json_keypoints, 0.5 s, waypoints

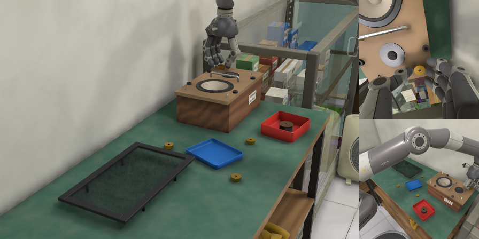R 638 -488 155, 3 -2 -100, 86 -51 4, 33, tips 0 -29 176, 30 26 178, 0 27 178, -30 27 178. Base. Camera 378 1218 683, 22 -88 -41, -97 -24 -1
{"arm": {"points": [634.6, -485.5, 274.8, 615.5, -474.5, 153.9, 661.2, -501.6, 155.9], "thumb": [0.0, -29.0, 175.8], "index": [30.3, 26.5, 177.9], "middle": [0.0, 27.5, 177.9], "ring": [-30.3, 27.0, 178.3]}, "base": [0.0, 0.0, 0.000]}

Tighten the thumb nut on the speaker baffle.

{"arm": {"points": [635.1, -492.4, 274.6, 615.4, -501.5, 153.6, 662.7, -478.2, 155.7], "thumb": [0.0, -28.6, 175.6], "index": [30.3, 26.8, 177.9], "middle": [0.0, 27.9, 178.0], "ring": [-30.3, 26.5, 177.5]}}
